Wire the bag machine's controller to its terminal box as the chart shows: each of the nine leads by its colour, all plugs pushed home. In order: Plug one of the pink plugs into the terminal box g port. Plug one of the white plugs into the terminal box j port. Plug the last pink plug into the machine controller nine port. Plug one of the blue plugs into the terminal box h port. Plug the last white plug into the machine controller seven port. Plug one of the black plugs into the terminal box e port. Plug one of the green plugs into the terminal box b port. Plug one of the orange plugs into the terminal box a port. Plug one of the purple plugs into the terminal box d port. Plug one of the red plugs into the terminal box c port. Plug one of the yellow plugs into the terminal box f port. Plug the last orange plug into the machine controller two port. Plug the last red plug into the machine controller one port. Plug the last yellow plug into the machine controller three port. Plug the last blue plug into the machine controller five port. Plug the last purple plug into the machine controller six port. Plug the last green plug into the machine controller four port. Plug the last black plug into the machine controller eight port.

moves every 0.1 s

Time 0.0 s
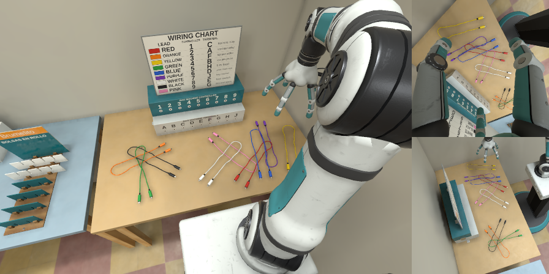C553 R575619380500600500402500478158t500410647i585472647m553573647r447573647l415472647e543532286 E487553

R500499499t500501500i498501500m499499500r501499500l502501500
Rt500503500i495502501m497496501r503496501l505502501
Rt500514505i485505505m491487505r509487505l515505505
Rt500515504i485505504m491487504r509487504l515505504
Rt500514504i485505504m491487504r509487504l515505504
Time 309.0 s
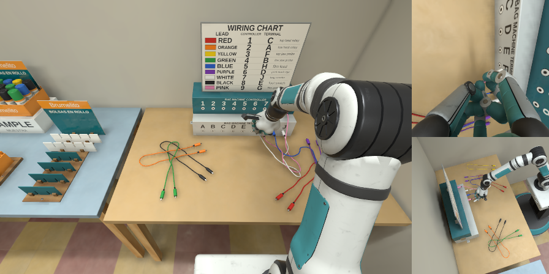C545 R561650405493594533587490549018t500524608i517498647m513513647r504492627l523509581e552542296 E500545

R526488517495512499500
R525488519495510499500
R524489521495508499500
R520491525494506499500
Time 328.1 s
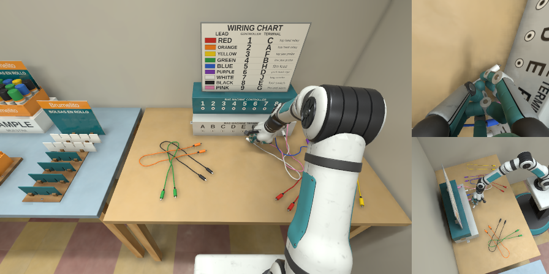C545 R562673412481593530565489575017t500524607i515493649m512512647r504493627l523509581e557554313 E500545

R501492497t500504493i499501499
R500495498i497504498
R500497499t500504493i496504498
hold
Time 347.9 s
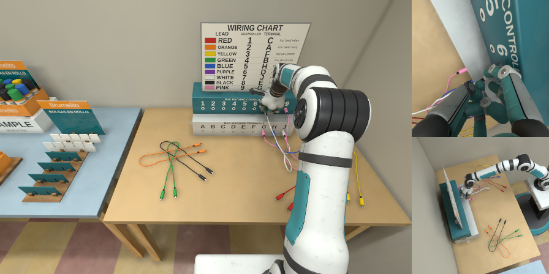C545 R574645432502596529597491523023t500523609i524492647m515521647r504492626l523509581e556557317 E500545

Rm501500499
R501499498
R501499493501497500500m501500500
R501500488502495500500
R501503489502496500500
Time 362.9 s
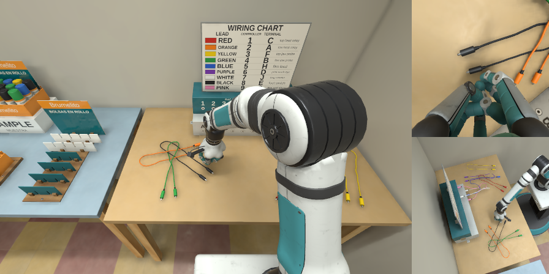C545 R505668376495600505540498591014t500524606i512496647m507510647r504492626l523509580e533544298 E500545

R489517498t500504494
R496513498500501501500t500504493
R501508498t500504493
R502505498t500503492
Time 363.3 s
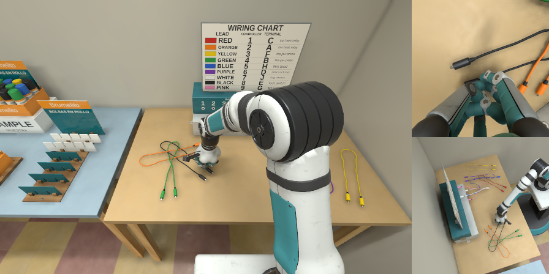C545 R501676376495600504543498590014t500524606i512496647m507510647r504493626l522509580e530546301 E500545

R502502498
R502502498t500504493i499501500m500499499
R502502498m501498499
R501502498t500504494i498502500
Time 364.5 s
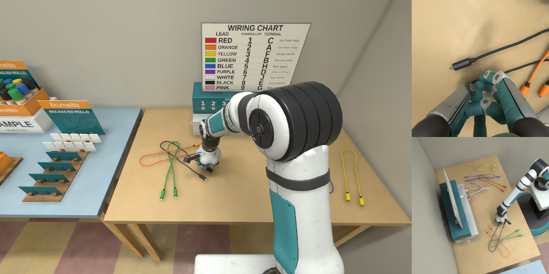C545 R501677376494600505543498590014t500524606i512496646m508510647r504493626l522509580e531546301 E500545

R502494497t500504493i499502500m499499501
R503491496t500503492i498502500m499498500
R504488496i497502500m498498499
R505488496t500504493i498501500m499499499
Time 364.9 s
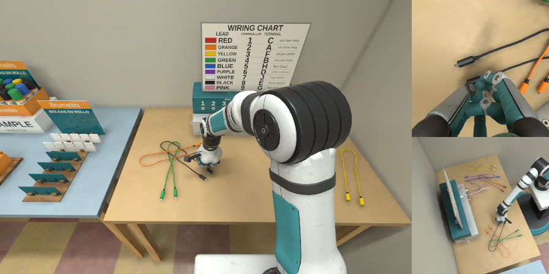C545 R502674375495600505543498590014t500524606i512497647m507510648r504493626l523509580e532544299 E500545

R504491497i499500500m500500499
R502494498t500504493
Rt500504493i501500500
Rt500504493
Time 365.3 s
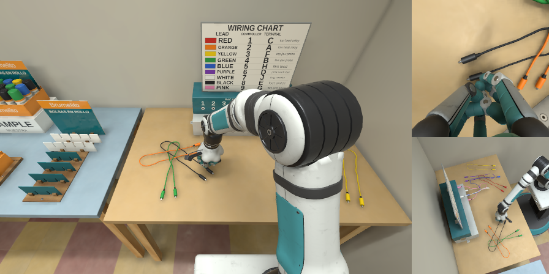C545 R503671374495600505543498590014t500524606i511496647m506510647r504493626l522509580e532543297 E500545

Rt500504493
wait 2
Rt500504493
Rt500504493
hold
Rt500504492
Rt500503492
Ri506498500m505505500
Rt500504493
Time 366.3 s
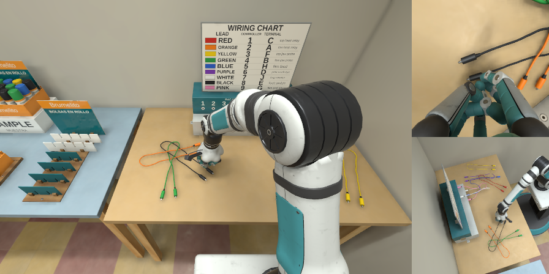C545 R503671374495600505543498590015t500524606i514496647m508512647r504492626l523509580e532543297 E500545

Ri506498500
Rt500504494i504499500m503504500
Rt500504493
Rt500504493
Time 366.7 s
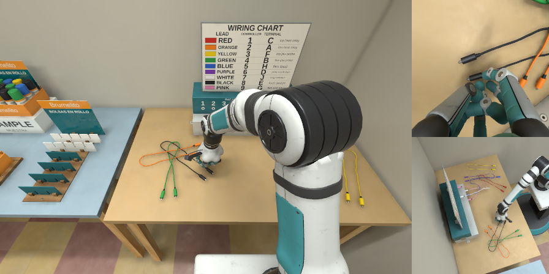C545 R503671374495600505543498590019t500524606i519494647m512516647r504493627l522509581e532543297 E500545

Rt500503492
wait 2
Rt500504493
hold
Rt500504493
Rt500504493
R502500497501500500500t500504494
R508502492502501502500
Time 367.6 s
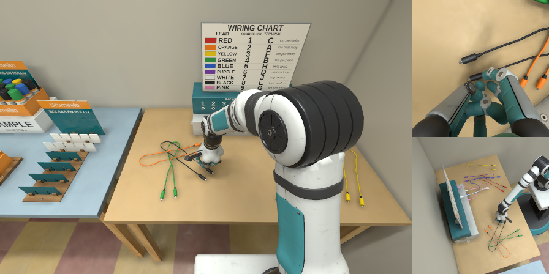C545 R504672373494600505543498590020t500524608i519494647m512517647r504492626l523509580e533543297 E500545

R512505489503502503500
R510509491503502503500
R505510495
R502508497
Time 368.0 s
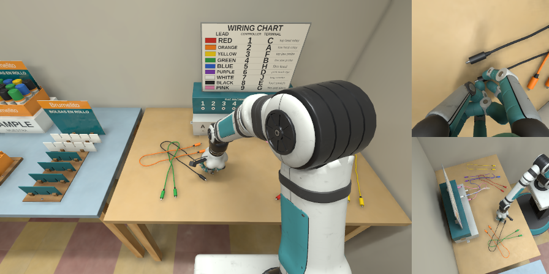C545 R507676370491599509545496589020t500524607i519494647m512517647r504493626l522509580e534542295 E500545

R501505499
R501504499t500504493
R501504499i501499500m500499500
R501504499i502500500
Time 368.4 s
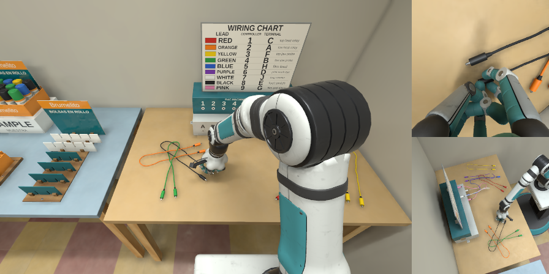C545 R507677370491599509545496589020t500524608i519492647m512518647r504492626l522509580e534543296 E500545

R500503499m500497500
Ri502503500m501496499
Ri502504500m502495500
Ri502506500
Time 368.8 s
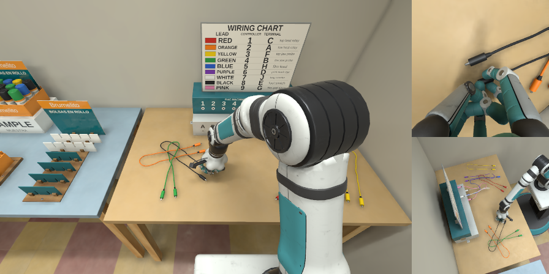C545 R506678371491599509545496589019t500524608i520493646m511517647r504492626l522509580e534543297 E500545

R501502498i501507501m504494500
Ri500507501
Ri499507500m505494499
R501500499i498507500m506493498
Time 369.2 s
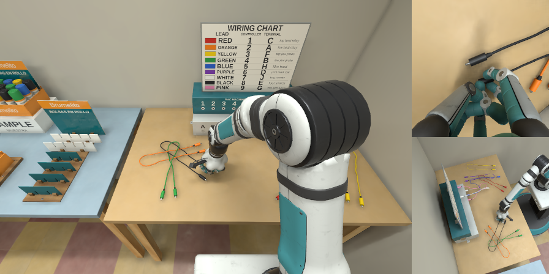C545 R506677371491599509545496589020t500524607i520494648m512517647r504493626l522509580e534543297 E500545

R501497499i497507499
R502494498i496506498m505491497
R504490496i495506496m502491496
R505488495i496505497m499490495
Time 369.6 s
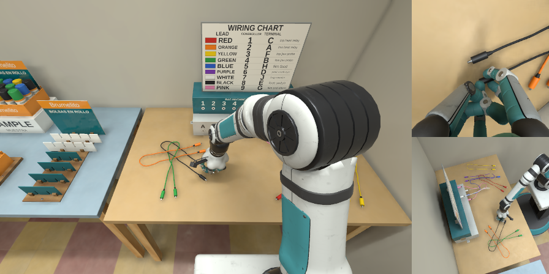C545 R507674369491599509545496589020t500524609i521493648m514517647r504492626l523509580e535542294 E500545

R504488495i497505497m497491495
R503492497
R502495499
R502498499
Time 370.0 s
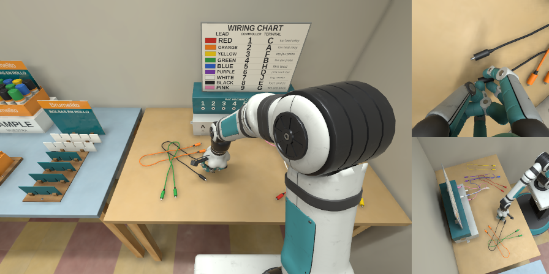C545 R508672369491599509545496589018t500524607i521492648m512515645r504493626l522509580e536540292 E500545

hold
hold
hold
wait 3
R509498492500501500500
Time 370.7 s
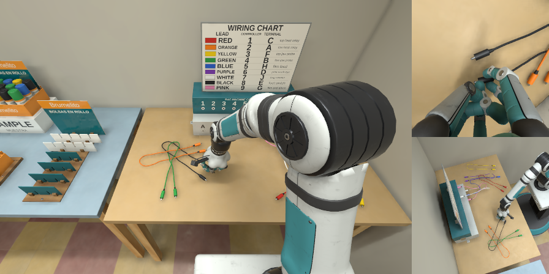C545 R508672369491599509545496589018t500524608i521492648m512515645r504492626l522509580e536540292 E500545

R519498484500502500500
R530497478
R537497475500498500500
R541497475500495500500
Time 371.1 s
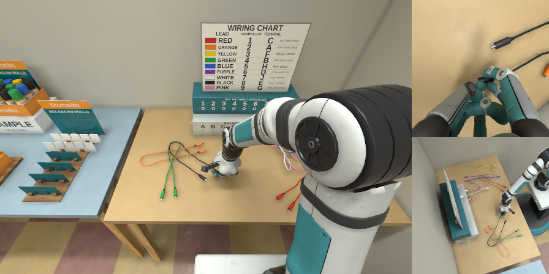C545 R520671360491599509545496589018t500524607i521492648m512515645r504493626l522509580e541537284 E500545

R542498477500493500500
R542499479500493499500
R543499480500494499500
R544499481500494499500
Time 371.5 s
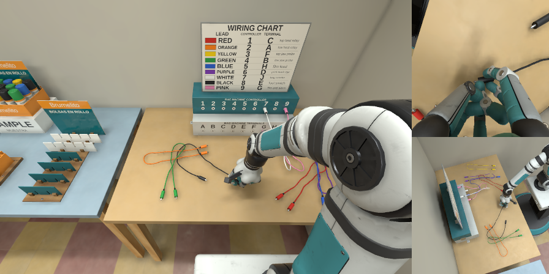C545 R538671351490599508536496593018t500524608i521492648m512515645r504492626l523509580e546535275 E500545

R545499482500493499500
R546499487499492500500
R546499493499490500500
R545499502500487499500
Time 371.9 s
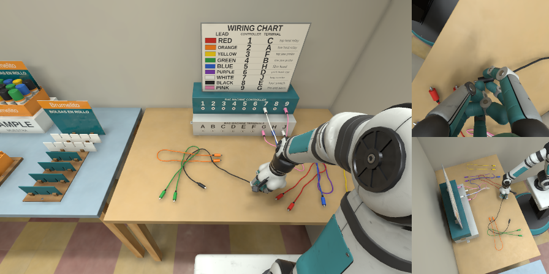C545 R558670345489599507524496597018t500524607i521492648m512515645r504493626l522509580e549534273 E500545

R543499509500485499500
R539499518500483499500
R534500525500480499500
R527500529500478499500
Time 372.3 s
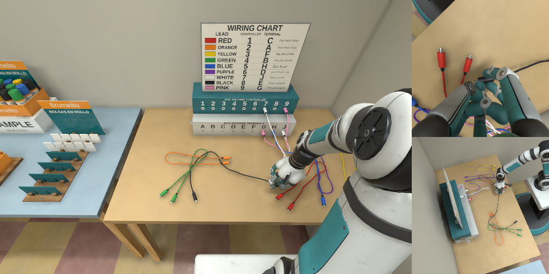C545 R574670352487599504498496600018t500524608i521492648m511515645r504492626l523509580e555537282 E500545

R521500532500477499500
R513499532500475499500
R506499531500472499500
R500500529501470499500
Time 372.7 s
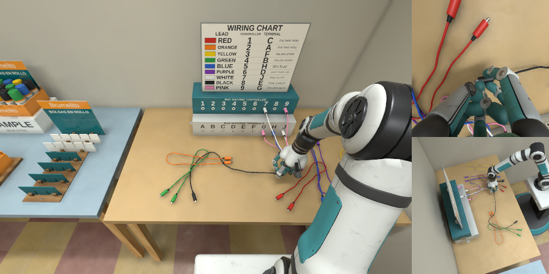C545 R581670366488599498460496592018t500524607i522492648m511514645r504493626l522509580e560542295 E500545

R495500528501469500500
R492499526500469500500
R489499525500470500500
R486500525501470500500
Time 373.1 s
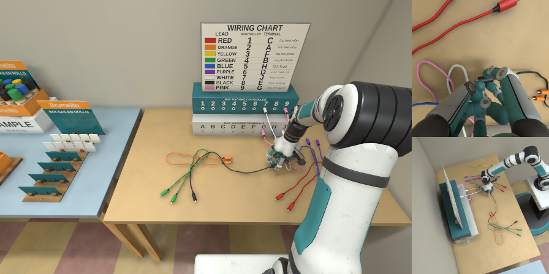C545 R578670378490599493423496563018t500524608i522492648m511514644r504492626l522509580e560547304 E500545

R484500526501471500500
R482500528501473500500
R480501530501475500500
R479502531500477500500
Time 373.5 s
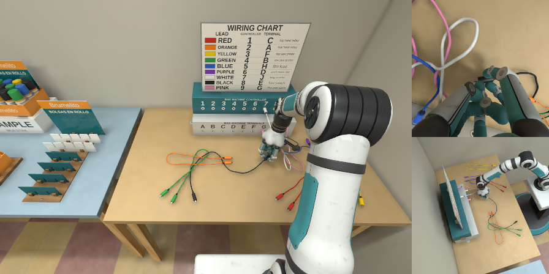C545 R570671391493599490403496526018t500524607i522492648m511514644r504493626l522509580e557553313 E500545

R478502532500479500500
R479505531501482500500
R481507528501486500500
R488511518501491500500
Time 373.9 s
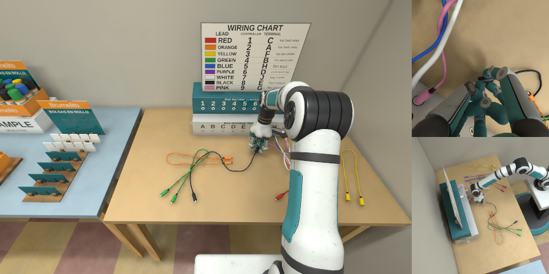C545 R561673404497599488400496498018t500524608i522492648m511514644r504492626l522509580e553562323 E500545

R496513507
R500508500
R500502499
R500500499500500500500
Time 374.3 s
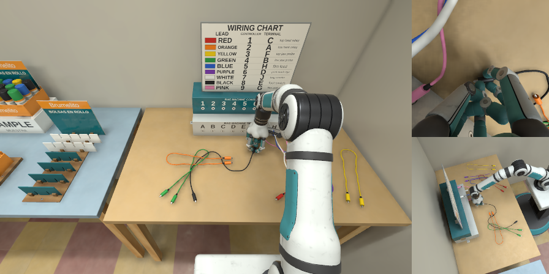C545 R560677406497599489400496495018t500524607i521492648m511514644r504493626l522509580e553564325 E500545

hold
hold
Ri503501498m504505500
Ri507501499
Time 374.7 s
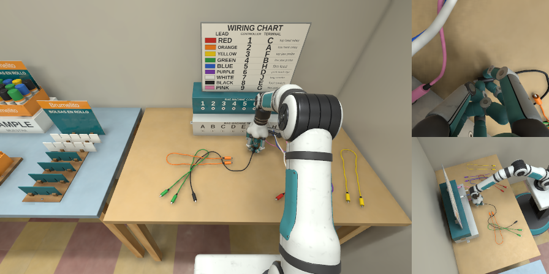C545 R560677406497599488400497495018t500524607i522492647m511515644r504493626l522509580e552565325 E500545

Ri507501499m504505500
Ri506502499m504505499
Ri499500500
Ri496500500m501501501
